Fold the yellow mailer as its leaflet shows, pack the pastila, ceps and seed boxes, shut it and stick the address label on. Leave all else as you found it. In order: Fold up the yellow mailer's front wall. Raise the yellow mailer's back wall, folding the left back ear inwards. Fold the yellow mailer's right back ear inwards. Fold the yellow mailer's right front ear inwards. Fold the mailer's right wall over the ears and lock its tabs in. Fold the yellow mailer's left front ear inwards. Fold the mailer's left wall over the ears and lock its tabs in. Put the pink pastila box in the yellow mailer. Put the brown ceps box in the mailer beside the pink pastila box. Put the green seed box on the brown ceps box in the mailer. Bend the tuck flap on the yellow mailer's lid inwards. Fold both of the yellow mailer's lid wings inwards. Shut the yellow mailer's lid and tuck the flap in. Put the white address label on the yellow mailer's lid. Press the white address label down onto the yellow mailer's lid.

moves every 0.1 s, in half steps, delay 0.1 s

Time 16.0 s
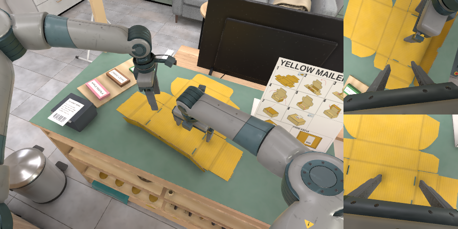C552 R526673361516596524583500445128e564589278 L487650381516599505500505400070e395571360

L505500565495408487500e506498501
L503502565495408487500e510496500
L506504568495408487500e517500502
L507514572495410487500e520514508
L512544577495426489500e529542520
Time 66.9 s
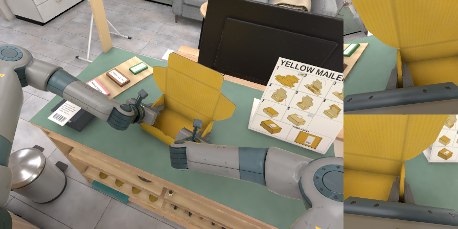C552 R540672357544561565583500444010e569584274 L491671391545559567583501444010e386599365

R503502503509500494520 L504518499505500495540e507514503
R503496505 L503504497505500495540e502506501
L502496500509500494540e498510500
R505492503 L501488498509500496528
R498472492501500498500 L493466487502500501500
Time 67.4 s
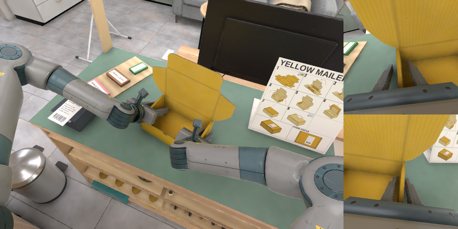C552 R540671357544561566583500444030e569584273 L492671390545561565583499444052e385597365

R489446480493500504500e500452484 L483436473493500506500
R480418466486500510500e503422469 L472404461482498512500
R476402452482500512500e506410457 L461390450474498519500
R485408438482500512500e516418447 L440396448463494525500
R497424425484500512500e525430439 L422408449452492530500e451436468
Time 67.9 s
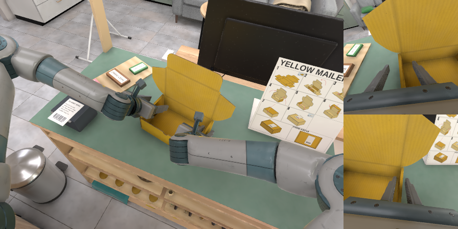C552 R538660354542565563583500444030e569574269 L488659386541567561583500444078e381587362

R510436411488500509500 L396436477448474525500e441486477
R517442397489500507500 L369470519452446513500
R525446387491500506500 L347502559460422505500
R528448382491500506500 L339522583469406501500
R527452387493500506500 L335530595473400500500e454528486
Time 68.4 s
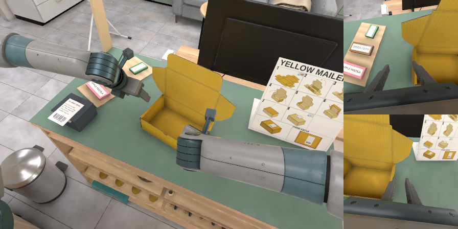C552 R539647336538573557583500444030e576560254 L467648385519588544594496466078e369582357

R525458399493502504500 L336532596475396500500e460524487
R517470426 L336532598477396499500e469524491
R510482456 L338532596477396499500e478522495
L354530586480406501500
R503498493498500500500 L377524572484420500500
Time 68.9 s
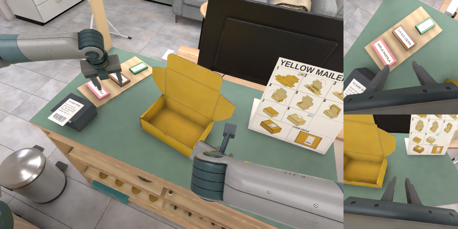C552 R543639318536576554583500444030e583554239 L434654405493595531594495535078e359588354

L415516549490444500500
L453506526494468501500
L480502509
hold
hold
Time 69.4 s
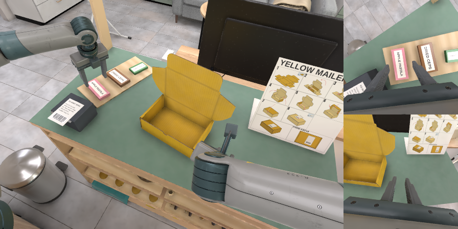C552 R543639318536577553583500444030e584554238 L418657415484597517574500567078e359590354

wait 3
R501498496 L500496498
hold
hold
R501498496
hold
hold
L497528495
L494558493
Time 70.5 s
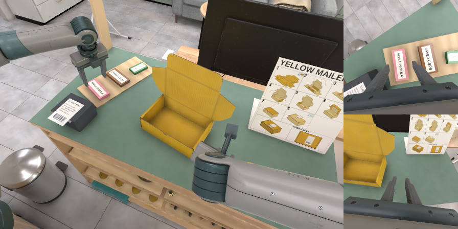C552 R543639318536577553583500444030e584554238 L417657415483597518574500568078e359590354

L492580494e497526503
L495580495e501522504
L497554497
hold
L501508496
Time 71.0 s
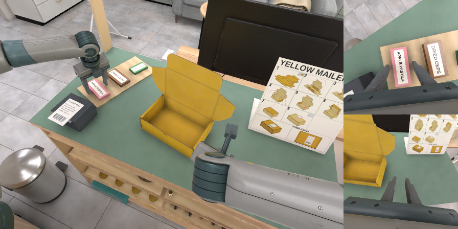C552 R543639318536577553583500444030e584554238 L416670415483597518574500568078e358594354

hold
hold
hold
L500496498500500500466
hold
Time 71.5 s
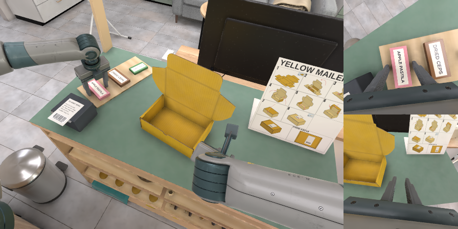C552 R543639318536577553583500444030e584554238 L416672414483597518574500568078e358595354

hold
L501498498
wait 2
L501480498
L501448498
L520422487502516500500
L552410469502542500500
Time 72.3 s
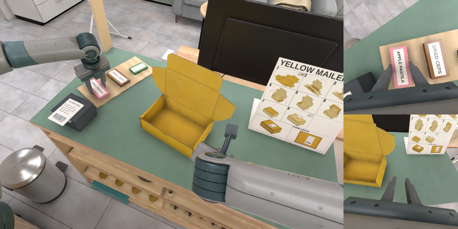C552 R543639318536577553583500444030e584554238 L416670415483597518574500568054e358594354

L590418448500570500500
L622434432500594500500e529468508
L638448424500608502500e538466512
L647458418500616500500e544468514
L650462413500614500500e551470517
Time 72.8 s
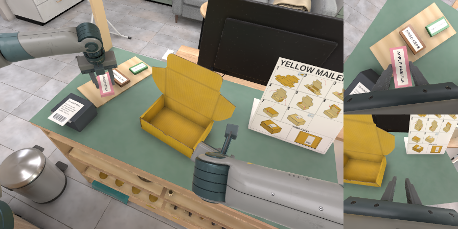C552 R543639317536577553583500444030e584554238 L434655405493597524596500527054e360588354

L653464410498610500500
L654470406498596500500
L656478405498576500500
L656488405500552498500e613472527
L654498406500532498500e629472525
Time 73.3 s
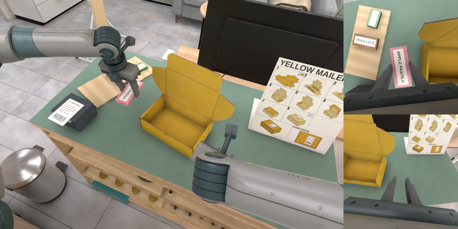C552 R543639318536577553583500444030e584554238 L464649388510597522590501457054e374582358

L653502406e640468518
L652506404e651472513
L651508407e658478506
L649508407e660484499
L636508416e648490492
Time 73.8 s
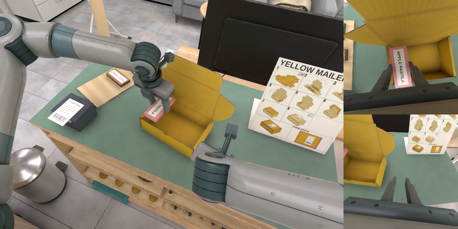C552 R543639318536577553583500444030e584554238 L495650370513597520583501445054e402576362

L614506428e624492487
L582504448
hold
L519498485
hold
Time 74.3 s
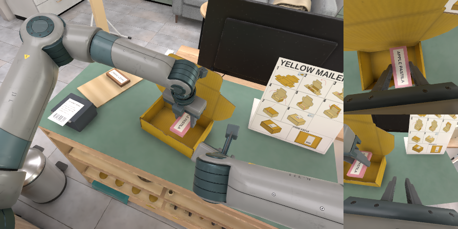C552 R544639317536577553583500444030e584554238 L516651357513597520583501445054e425574360

L500498498
hold
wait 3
L496498499
hold
hold
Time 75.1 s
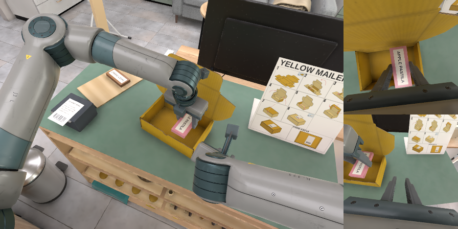C552 R543639317536577553583500444030e584554238 L517651356513597520583500445054e426574360

hold
hold
L500522500
L500550502
L500574502
L502584501
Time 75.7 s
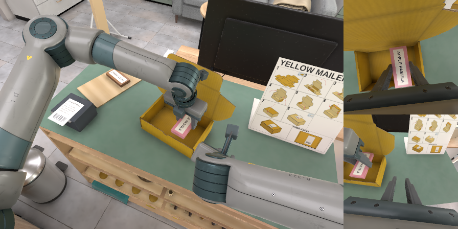C552 R543639317536577553583500444030e584554238 L517654357513597520583500445054e426576360

L502578500e514540509
L500568498
L500554498
L500544498
hold
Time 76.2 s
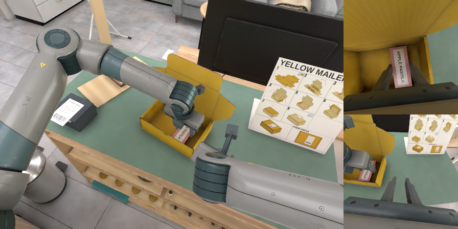C552 R543639317536577553583500444030e584554238 L517670357513597520583500445054e428583362

L500514498
hold
hold
L500500498500500500526
hold
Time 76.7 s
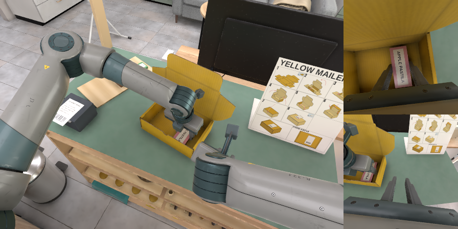C552 R543639317536577553583500444030e584554238 L517673357513597520583500444054e429586363

hold
hold
L498492499
L497464497
L497430495
L494398493
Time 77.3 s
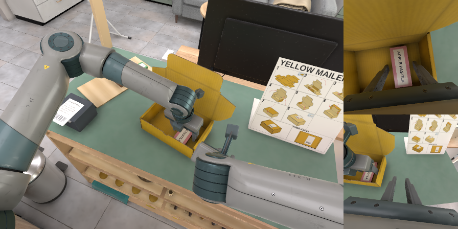C552 R544639317536577553583500444030e584554238 L517672357513597520583500445080e428585363

L485384497e474440488
L453394517e443448493
L417414542e405464500
L382442565e372488506
L361464580e353506506
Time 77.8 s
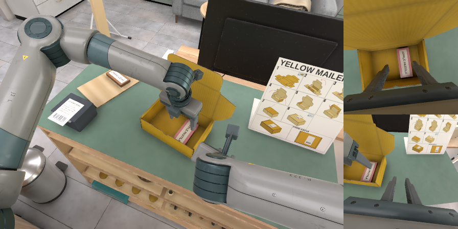C552 R544639317536577553583500444030e584554238 L512653359513597520583500445080e419575361

L352478586e346520501
L350484589e349526495
L351488591500494502500e358530489
L352490597500486502500e371532483
L361498607500468502500e393530482
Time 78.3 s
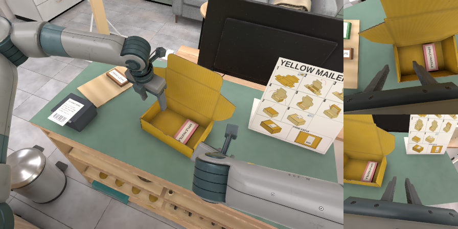C552 R543639318536577553583500444030e584554238 L483647377514597520583500445080e389578361

L370506619500448502500e425526485
L385516632500422502500e461518493
L399522639500402502500
L410528641502388501500
L416530641502384501500
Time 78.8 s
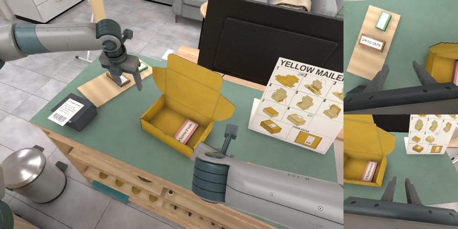C552 R543639318536577553583500444030e584554238 L457649401505597523598499480080e373583358

L420532638502382501500e560512521
L423530633502386501500
L433526615504400501500
L447520589504420501500
L468510555504448501500
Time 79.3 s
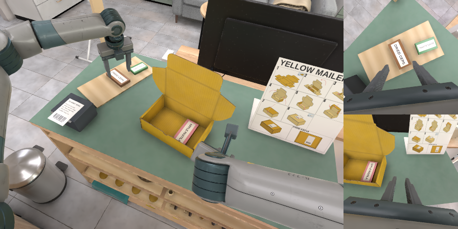C552 R543639318536577553583500444030e584554238 L441656429487597519584501555080e383586362

hold
hold
L502498500
hold
hold
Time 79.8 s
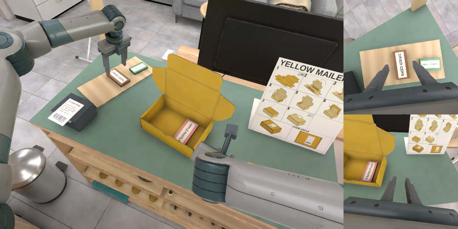C552 R543639317536577553583500444030e584554238 L437657436483597517569500572080e388587364

hold
hold
L503496497
hold
L503496497
hold
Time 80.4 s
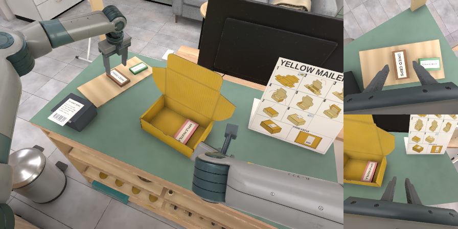C552 R543639318536577553583500444030e584554238 L437657436483597517569500572080e389587364

hold
hold
L499528494
L497558495
L495580495e502536508
L498578499e506532507
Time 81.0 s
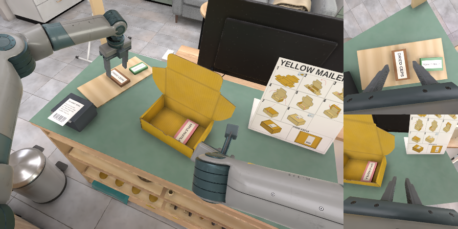C552 R543639317536577553583500444030e584554238 L437663436482597517569500572080e389589364

L499554496
hold
hold
hold
hold
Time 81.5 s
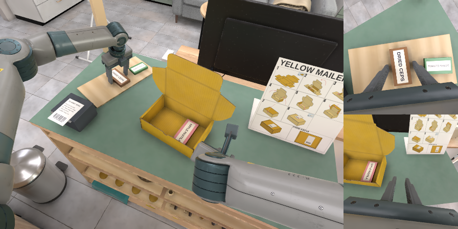C552 R543639317536577553583500444030e584554238 L437672435482597517569500572080e388593365

L500498498500500500466
hold
hold
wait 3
L501490498
L501466498
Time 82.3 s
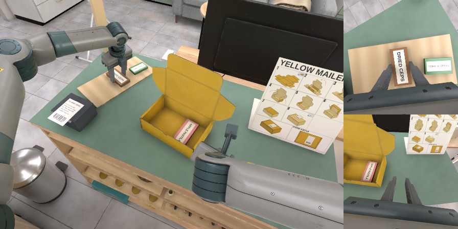C552 R543639318536577553583500444030e584554238 L437672436482597517569500572056e388593365

L504436493500504500500
L517416467500526500500
L534414436500550500500
L554428405500578500500e448462479
L567444383500596500500e446472480
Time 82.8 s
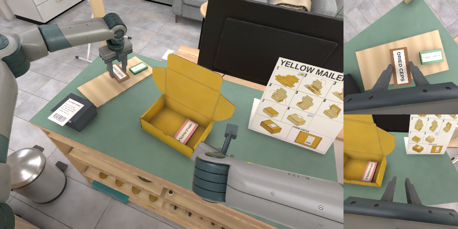C552 R543639318536577553583500444030e584554238 L440660430486597520580500560056e385589363

L574458369498606500500e448478479
L578462362498612500500e457486483
L580466360498612500500e470486487
L586466358498610500500
L596474360498598500500
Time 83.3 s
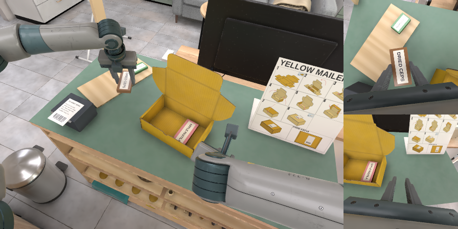C552 R543639318536577553583500444030e584554238 L455652405502597525600500491056e374584359

L610480365498582500500
L623492378498558500500e576478517
L634500390498538500500e606474520
L639506403e626472519
L637510412e635478515
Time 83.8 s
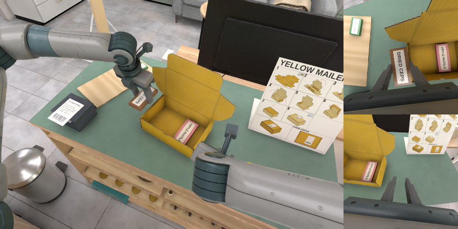C552 R543639318536577553583500444030e584554238 L478649381512597521585501447056e382580360

L620510426500504498500e622484510
L595508441
L561504463
hold
L510500491
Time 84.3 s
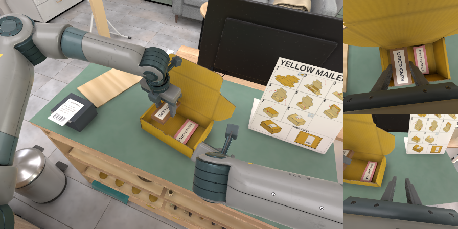C552 R543639317536577553583500444030e584553238 L498651368513597521583501445056e404576362

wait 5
L498498499
hold
hold
hold
L500524500
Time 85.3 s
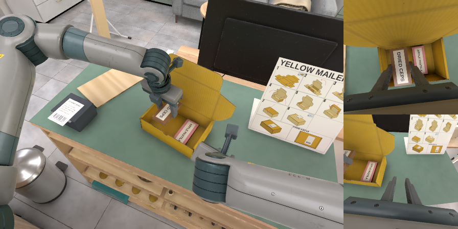C552 R543639317536577553583500444030e584553238 L499651368514597520583500444056e405576362

L500550500
L500576502
L502582501e513542511
L502578501e517542510
L502568500e514536509
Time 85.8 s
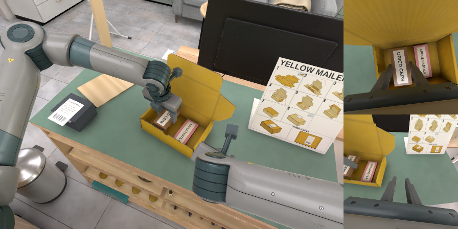C552 R543639318536577553583500444030e584554238 L499663369513597520583500445056e407582364

L500556498e510532508
L500544498e510524506
L500528498
hold
hold
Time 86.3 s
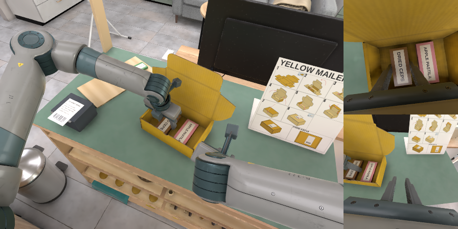C552 R543639318536577553583500444030e584553238 L499673369514597520583500445056e408587365

hold
L499498496500500500518
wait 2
L500498498
L500492498
L500464498
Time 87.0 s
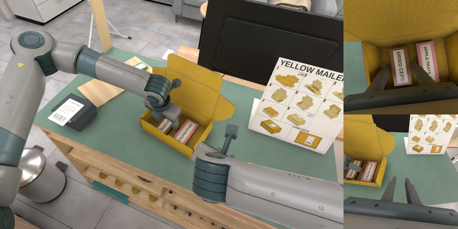C552 R543639317536577553583500444030e584553238 L499673369514597520583500445074e408587365

L497430497
L495398495
L487382497e480444484
L453392517e449452483
L417410542
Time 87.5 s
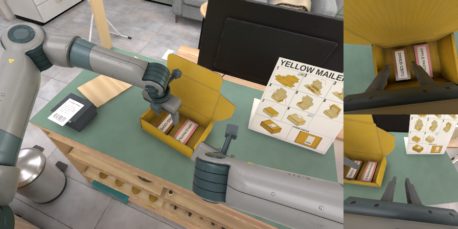C552 R543639317536577553583500444030e584553238 L498660368514597520583500444074e406581364

L382438565
L361460582
L363478598500502502500e377526482
L375490616500506502500e397532483
L405502636500510502500e436530490
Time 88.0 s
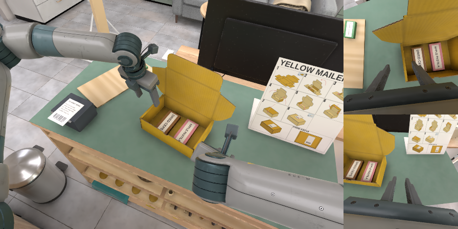C552 R543639318536577553583500444030e584554238 L477648381514597520583499444074e383580360

L432510654500512502500e476532502
L457520664502516501500e515530513
L475524670502518501500e546526520
L485528672502518501500
L489526671502518501500
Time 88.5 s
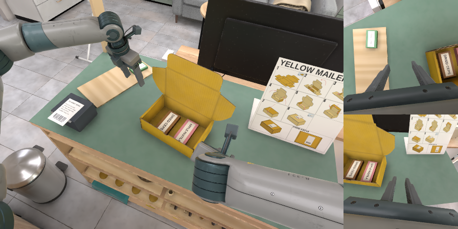C552 R543639318536577553583500444030e584554238 L463649408515597518578499438074e377586360

L491524654504516499500
L493522637504514499500
L494520621504512499500
L496516604504512501500
L498514589504510501500
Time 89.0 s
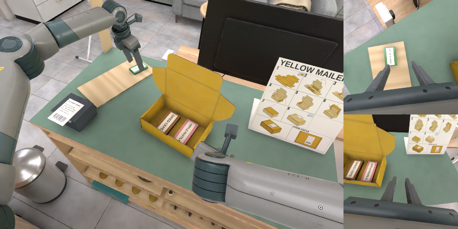C552 R543639318536577553583500444030e584554238 L460655443518597515570499428074e395592365

L500510560
L502506533
hold
hold
hold
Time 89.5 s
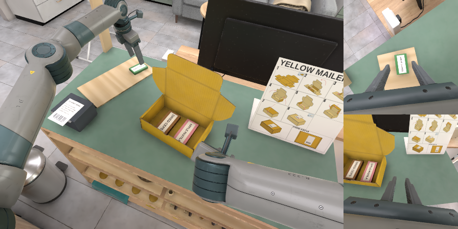C552 R543639318536577553583500444030e584554238 L460658455518597515566499425074e412597367

hold
hold
L501496496
L503496493
hold
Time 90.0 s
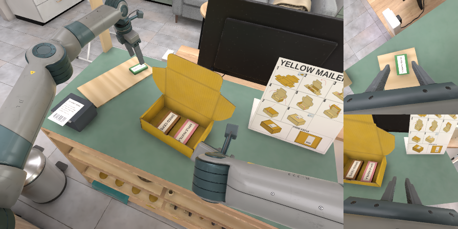C552 R543639318536577553583500444030e584554238 L460658455518597516566500425074e412597367

hold
hold
L501526496
L503556495500502500500
L501580496e502540501
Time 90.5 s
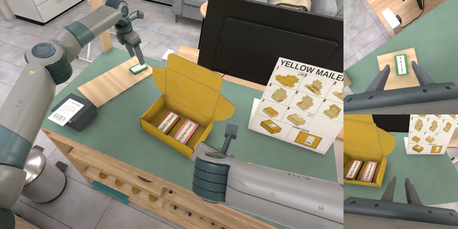C552 R543639317536577553583500444030e584554238 L460659455518597516566500425074e411597367

L501580496
L501554496
hold
hold
hold
